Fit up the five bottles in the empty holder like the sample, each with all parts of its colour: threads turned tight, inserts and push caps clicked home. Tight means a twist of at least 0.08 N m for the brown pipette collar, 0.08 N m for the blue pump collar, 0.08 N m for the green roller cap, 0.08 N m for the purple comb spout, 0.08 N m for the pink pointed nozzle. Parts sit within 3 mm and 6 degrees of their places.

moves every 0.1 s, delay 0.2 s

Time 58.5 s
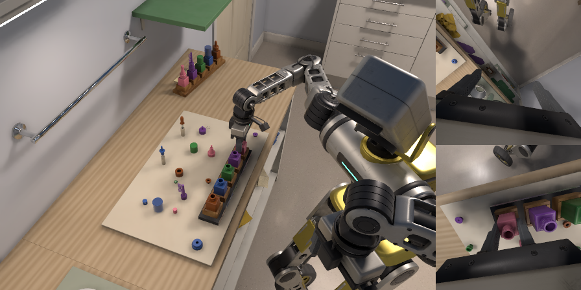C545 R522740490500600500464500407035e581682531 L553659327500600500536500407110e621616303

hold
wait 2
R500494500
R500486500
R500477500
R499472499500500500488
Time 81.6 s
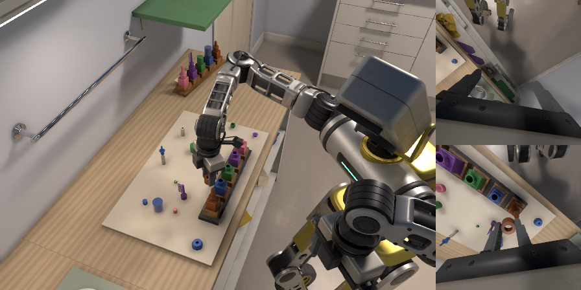C545 R496717430500600500552500414027e516659499 L553659327500600500536500407110e621616303

hold
hold
hold
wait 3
R499504500
R499508500
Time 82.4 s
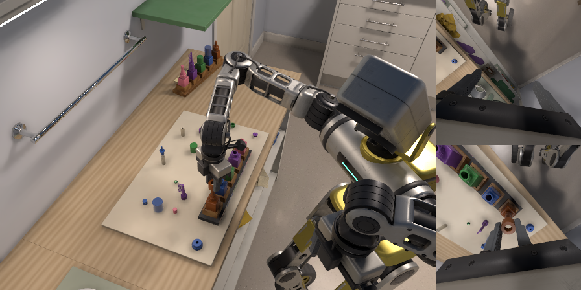C545 R498718427500600500560500420027e514659497 L553659327500600500536500407110e621616303

R500510500
R500509500
R500509500
R500510500
R500510500
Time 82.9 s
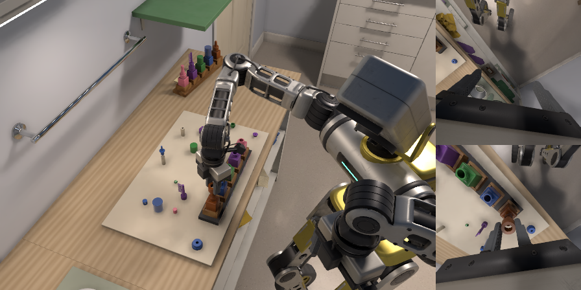C545 R498722427500600500560500420027e514661497 L553659327500600500536500407110e621616303

R500509500
R500509500
R500509500
R500509500
R500508500
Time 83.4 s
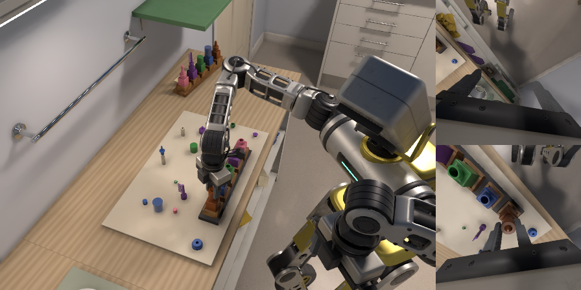C545 R498728427500600500560500420027e514663496 L553659327500600500536500407110e621616303

R500505500
hold
hold
R500503501500512500500
R500503500500526500500
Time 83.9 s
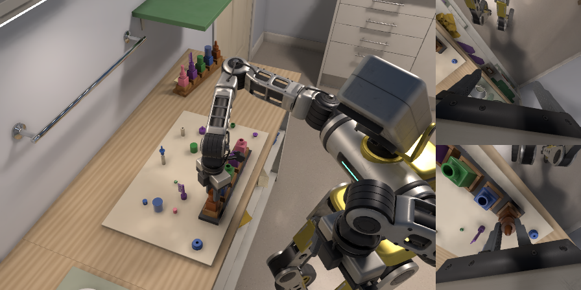C545 R498730427500600500560500420027e514664496 L553659327500600500536500407110e621616303

R500503500500540500500e500497500
R500503500500551500500
R500503500500556500500
R500503500500557500500
R500503500500557500500
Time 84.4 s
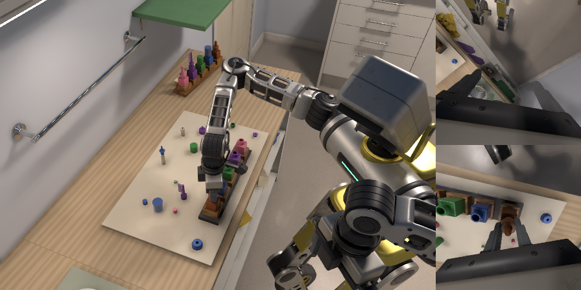C545 R498730427500600500496500400027e514663496 L553659327500600500536500407110e621616303

R500503500500557500500e500499500
R500503500500557500500
R500503500500557500500
R500503500500557500500
R500503501500557500500e500498499
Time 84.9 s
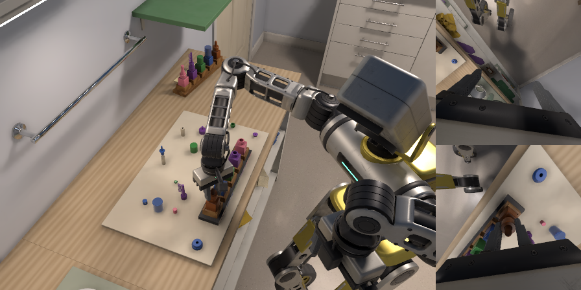C545 R498730427500600500410500457027e513663496 L553659327500600500536500407110e621616303

R500503501500557500500
R500503500500557500500
R500503500500558500500
R500503500500558500500
R500503501500557500500e500500500
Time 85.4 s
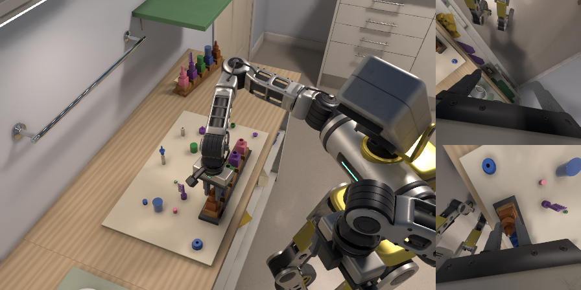C545 R498730427500600500419500559027e514663496 L553659327500600500536500407110e621616303

R500503501500557500500
R500503501500557500500
R500503501500557500500e500498499
R500503501501557500500
R500503500501557500500
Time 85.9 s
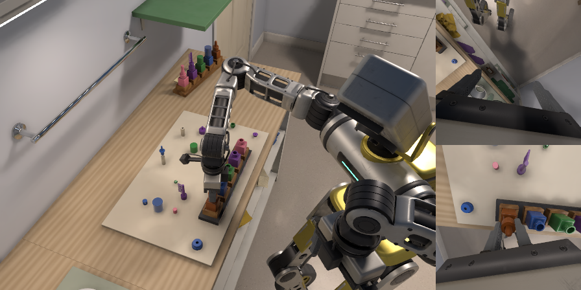C545 R498731427500600499515501599027e514664496 L553659326500600500536500407110e621615303

R500503501500557500500
R500503501500555500500
R500503501500546500500
R500503501500533500510e500497499
R500503501500518500500
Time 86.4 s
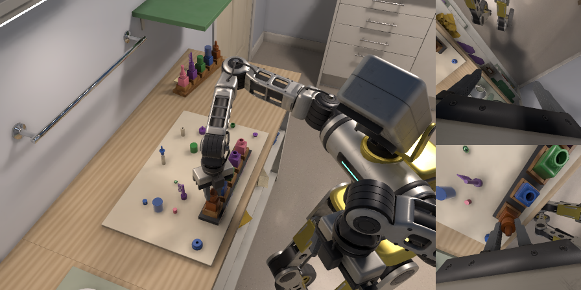C545 R498731427500600500593500537027e514664496 L553659327500600500536500407110e621616303

hold
hold
R500500500500498500500
R500500499500488500500
R500500499500477500500
